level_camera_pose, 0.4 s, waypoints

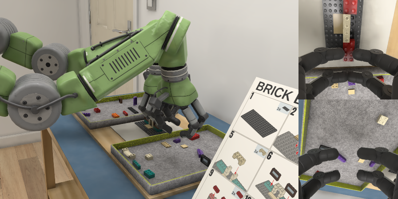R 81 323 752, 14 97 19, -79 -1 62, 24, tips 18 -20 131, 18 20 131, -18 20 131, -18 -20 131. L 40 366 934, 6 100 3, 89 -6 45, 10, tips 18 13 131, 18 -13 131, -18 -6 130, -18 5 130. Base. Camera 425, 0 31 95, 100 -1 0
R520581438514597519421499562024t500500500i500500500m500500500r500500500 L510591484506600503589494545010t500500500i500500500m500500500r500500500 B500500500

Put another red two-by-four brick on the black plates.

Rm500500501 L510591484505600503589494545020t500506500i500495500m500491500r500510500
